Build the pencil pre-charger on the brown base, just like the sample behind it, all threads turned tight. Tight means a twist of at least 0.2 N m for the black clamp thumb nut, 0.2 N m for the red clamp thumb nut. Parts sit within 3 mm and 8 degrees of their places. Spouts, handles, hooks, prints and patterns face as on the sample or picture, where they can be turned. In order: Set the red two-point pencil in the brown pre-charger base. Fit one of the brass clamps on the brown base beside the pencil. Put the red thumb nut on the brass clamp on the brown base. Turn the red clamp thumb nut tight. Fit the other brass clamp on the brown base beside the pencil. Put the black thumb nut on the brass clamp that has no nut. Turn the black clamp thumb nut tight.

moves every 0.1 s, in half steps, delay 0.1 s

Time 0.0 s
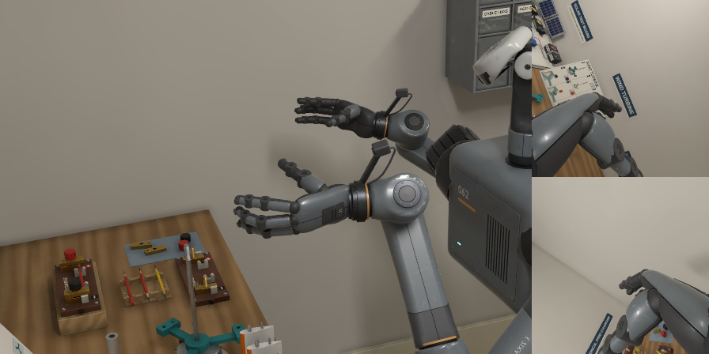C524 R516669714414485451451495587096t517487622i529606624m506607625r482607621e631727675 L489645570419483556558477578096t517513622i529394624m506393625r482393621e567726526

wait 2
Rr501490501
Rr504458495
Rr505437468
Rr503451449
Rr501479456
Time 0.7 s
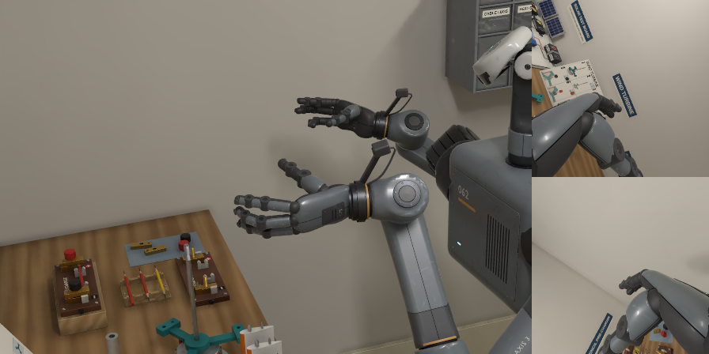C524 R516669714414485451451495587096t517487622i529606624m506607625r487549601e631727675 L489645570419483556558477578096t517513622i529394624m506393625r482393621e567726526

Rr500497478
Rr500500492
hold
R500496500 L500496500
R500484500e500484500 L500484500e500484500
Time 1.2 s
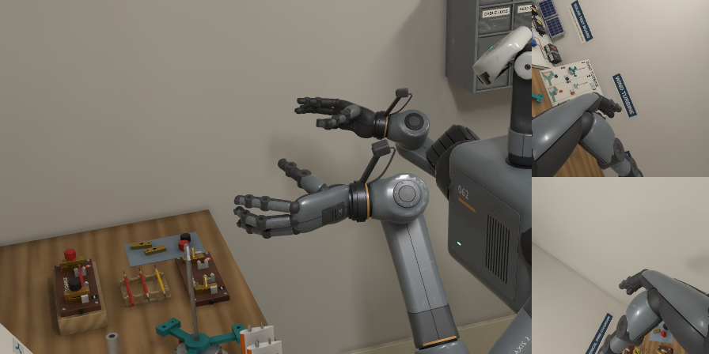C524 R516669714414485451451495587096t517487622i529606624m506607625r487540567e631727675 L489645570419483556558477578096t517513622i529394624m506393625r482393621e567726526

R500468500e498468498 L500468500e502468500
R500456500e500456500 L502456500e500456500
R502448500e503450509 L502448500e494452501
R500450500e503452507 L500450500e494452501
R500454500e501456504 L498454500e498456502
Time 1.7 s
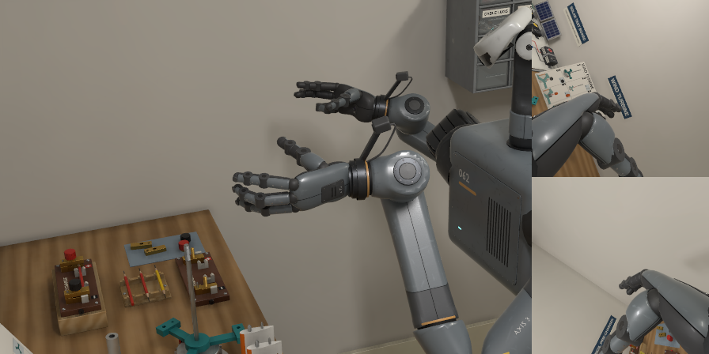C524 R517658714414485451451495587096t517487622i529606624m506607625r487540567e632718676 L489634570419483556558477578096t517513622i529394624m506393625r482393621e566717526

R500458500e500460500 L500460498e500460500
R500458498e500460500 L500460498e500460500
R500460498e500460500 L500460500e500460500
R500462500e500460498 L500460500e500460500
R500462500e498462498 L500462500e502460500
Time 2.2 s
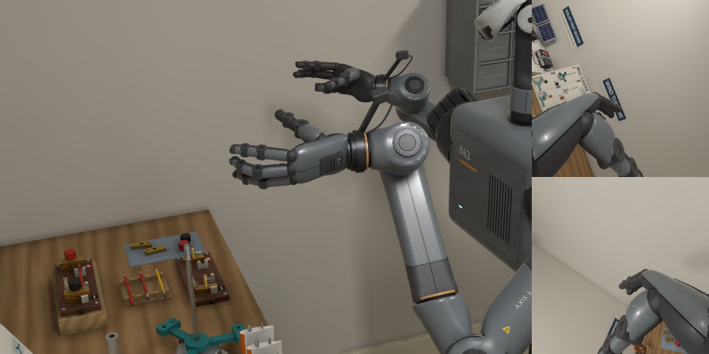C524 R516646714414485451451495587096t517487622i529606624m506607625r487540567e632706676 L489623569419483556558477578096t517513622i529394624m506393625r482393621e565705526

R500468500e495466491 L500468500e506466499
R500482500e494478487 L500482500e511476498
hold
hold
L500498500
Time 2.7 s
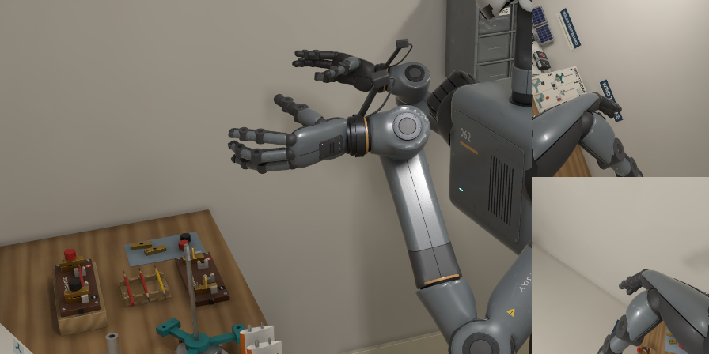C524 R516641714414485451452495587096t517487622i529606624m506607625r487540567e631699674 L489618569419483556558477578096t517513622i529394624m506393625r482393621e567698526

hold
hold
B504500500
B515500500
B530500500
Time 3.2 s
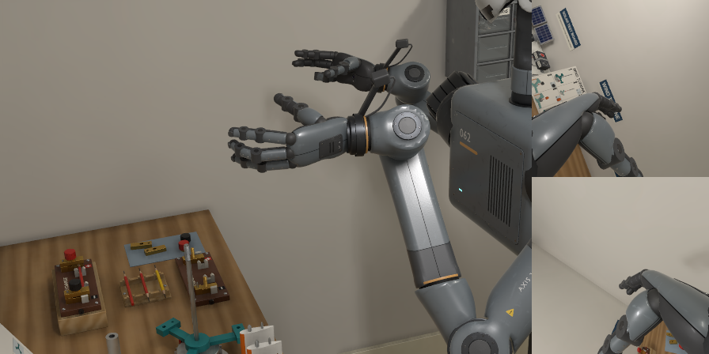C524 R516641714414485451452495587096t517487622i529606624m506607625r487540567e631699674 L488617569419483556558477578096t517513622i529394624m506393625r482393621e566698526

B544500500
B553500500
B555500500
B551500500
B542500500
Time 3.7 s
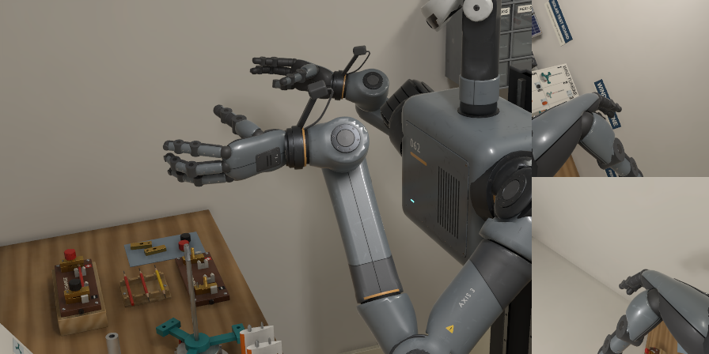C524 R490641705414485451451495587096t517487622i529606624m506607625r487540567e609699667 L462618560419484556558477578096t517513622i529394624m506393625r482393621e544698518

B529500500
B514500500
L510496504 B503500506
B499500518
B499500534
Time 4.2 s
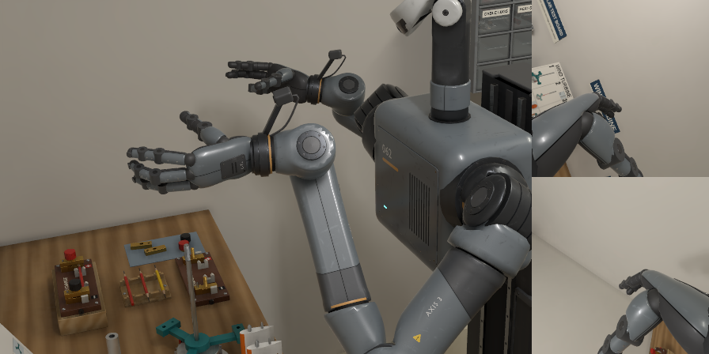C524 R480641701414485450451495587096t517487622i529606623m506607625r487540567e596699662 L453617556418483555557477579096t517513622i529394624m506393625r482393621e532698513

R497498495 L499502496 B500500548
B500500558
R495500495 L499500494 B500500566
B500500571
B500500574
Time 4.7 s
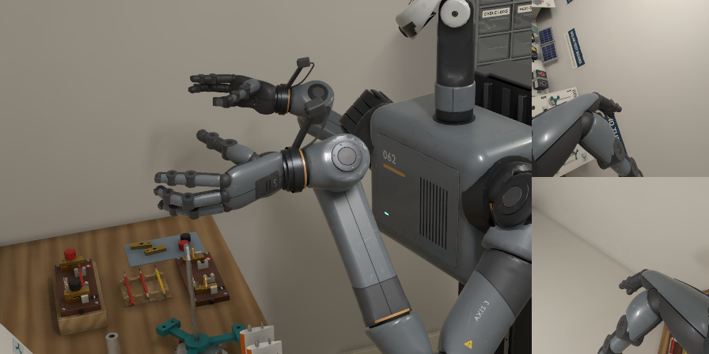C524 R461641678426485434434495575096t517487622i529606623m506607625r487540567e584699665 L465617531409483537540477589096t517513622i529394623m506393625r482393621e548698506

B500500573
B500500569
B500500560
B500500550
L500500502 B500500538
